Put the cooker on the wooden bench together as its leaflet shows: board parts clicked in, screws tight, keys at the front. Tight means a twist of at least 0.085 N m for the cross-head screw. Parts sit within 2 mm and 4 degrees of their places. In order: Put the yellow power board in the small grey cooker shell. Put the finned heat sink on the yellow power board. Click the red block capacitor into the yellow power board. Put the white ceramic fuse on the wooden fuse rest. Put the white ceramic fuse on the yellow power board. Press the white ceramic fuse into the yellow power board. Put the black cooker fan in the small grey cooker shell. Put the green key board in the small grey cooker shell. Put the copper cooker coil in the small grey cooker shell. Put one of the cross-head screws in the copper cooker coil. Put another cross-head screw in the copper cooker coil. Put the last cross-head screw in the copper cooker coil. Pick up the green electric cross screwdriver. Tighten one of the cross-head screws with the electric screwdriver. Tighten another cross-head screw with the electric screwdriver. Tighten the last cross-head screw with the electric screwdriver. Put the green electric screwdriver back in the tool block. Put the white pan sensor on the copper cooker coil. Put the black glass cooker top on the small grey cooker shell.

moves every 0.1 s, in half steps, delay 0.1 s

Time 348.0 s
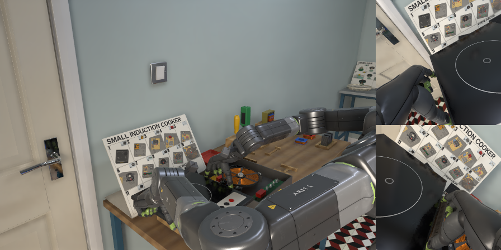C518 R529628478495600499429498570071t513489623i516606623m506544574r490540566l479539560e620577499 L480628428512598516572503430072t515513623i515395624m506457575r490460566l479461560e520569331

Rt514502500 Lt507497501
Rt513503501i503501500 Lt505497501
Rt510503501i503501500 Lt505497501
Rt510502500 Lt506498500
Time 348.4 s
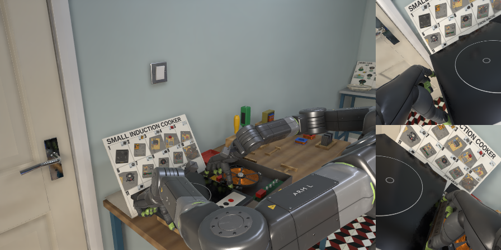C518 R529628478495600499429498570071t514490623i516607623m506544574r490540566l479539560e620577499 L480628428512598516572503431070t512510623i515393623m506457575r490460566l479461560e520569331

R497492492t507502500i503500500 L516494512
R511492505t508501500 L529494525
R529490522t508502500i504500500 L548494543
R546490539t507502500i504498501e542494537 L563494558i506504502
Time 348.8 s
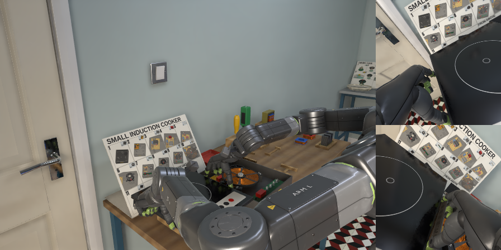C518 R530628479495600499429497571070t513490623i515607623m506544574r490540566l479539560e621577500 L481628429512598516572503431070t512510622i515393623m506457575r490460566l479461560e520569331

R556490548t506502501i504497502e555494544 L573492568
R559490551t506502501e559492543 L575492572
R558490550i504498501e560494538 L574494571
R558490550i504499501e562492537 L575494569t503497501
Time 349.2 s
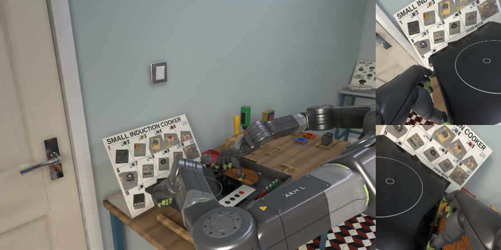C518 R541627490495600498430497571070t512490622i515606624m506544574r490540566l479539560e632577509 L492628440512598516572503431070t512510622i515394624m506457575r490460566l479461560e518574338

R559492548 L573494568t507498501e488528558
R559490551i505501500 L575492569
R559488551 L575492569503504500500
R559490551500498500500 L576494571
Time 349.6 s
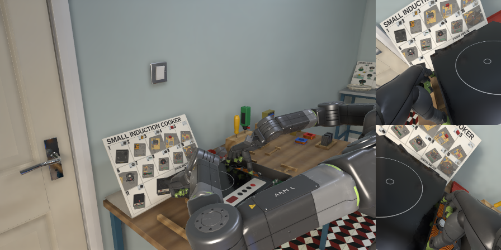C518 R554627504495600499430497571069t512490623i514605624m506544574r490540566l479539560e651576518 L506628455512598516572503431070t511510622i516394624m506457575r490460566l479461560e516582352

R558490550 L575492569
R558490550e567486517 L575492569
R559492551i506502500e570484514 L575492569
R558492550e570486511 L575492569
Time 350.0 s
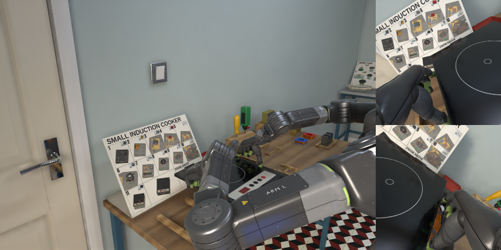C518 R565627515495600499430498572069t512490622i514604624m506544574r490540566l479539560e661574521 L516628466512598516572503431070t511511622i516395624m506457575r490460566l479461560e516587362

R556490551e568488507 L576492568
R556490551e568486504 L575494566503504497500
R555492547t506502501 L573496565i505502501
R539512532 L556514548
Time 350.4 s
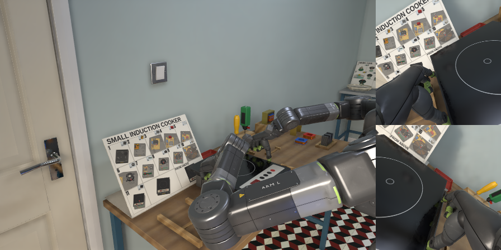C518 R578627528495600499430498572069t512491623i515606623m506544574r490540566l479539560e676572523 L529628479512598516572503431070t512511622i516395624m506457575r490460566l479461560e518591378

R517530511t506502501i506500501 L536532529
R500526497 L519528512
R493506490t506502501i506499501
Rt505504501
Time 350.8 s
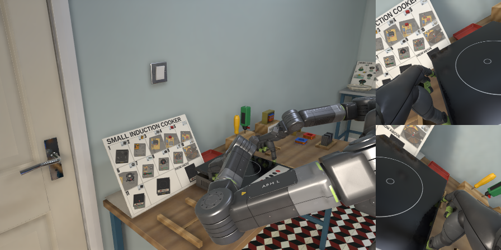C518 R585632534496600498431498572068t512492623i515606623m506544574r490540566l479539560e683573523 L535633485512598516572502431070t512510622i516394624m506457575r490460566l479461560e521596385

R493492487
Rt507503501 L511494505i504503501
hold
Ri506498501
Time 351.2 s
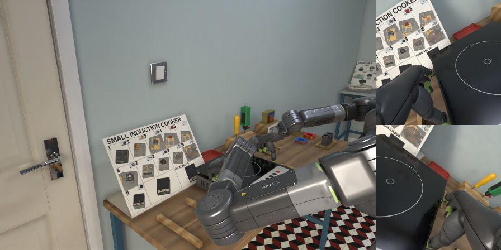C518 R585632534496600499431498572067t512493623i515607623m506544574r490540566l479539560e683573523 L535633485512598517572503431070t511510622i515395624m506457575r490460566l479461560e521596385

hold
hold
Ri506497502 Li504505502
Li505506502
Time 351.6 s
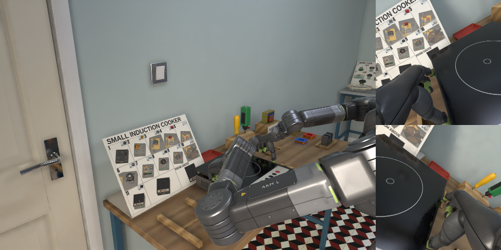C518 R585632534496600499430498572067t512493624i515606623m506544574r490540566l479539560e683573523 L535633485512598517572503431070t511510622i515395623m506457575r490460566l479461560e521596385

Li505507503
R488496489 L511498503501502499500i505508503
R487502490500494503500 L511502503501500499500i505508503e500498506
R487504490 L513506501i505508502
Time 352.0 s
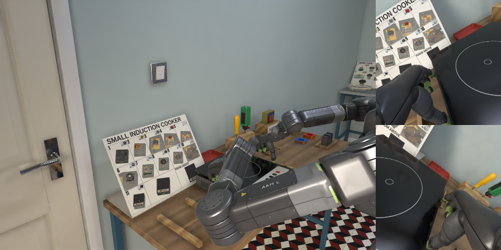C518 R584633534496600499430498572067t512492623i516606624m506544574r490540566l479539560e682574523 L535634485512598517572503431069t512511622i515398625m506457575r490460566l479461560e521596385

R488504489500494503500 L511504503
R490504487 L511506503501502499500
R491506486 L513506504t504497501
Lt506497501i505506502
